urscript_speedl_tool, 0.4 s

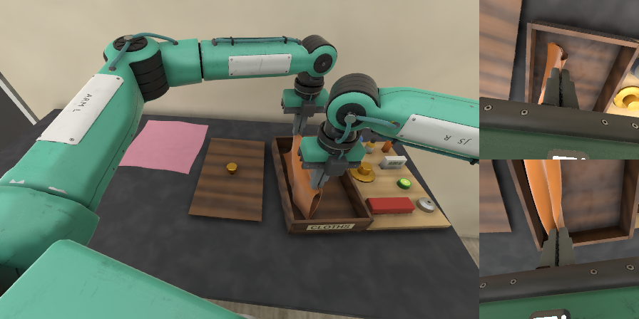R 175 393 304, -1 100 0, 100 1 3, 2. L 168 394 498, 0 100 0, 100 0 3, 2. Base. Head 20 46. Camera 518, 0 72 69, 100 0 0

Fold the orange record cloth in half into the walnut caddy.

speedl(in_tool([0.001, 0.063, 0.060, 0.00, 0.00, 0.00]), a=5) # right
rq_move(249) # right
speedl(in_tool([-0.001, 0.062, 0.062, 0.00, 0.00, 0.00]), a=5) # left
rq_move(255) # left
set_base([0.000, 0.000, 0.000])
set_head([0.00, 0.00])
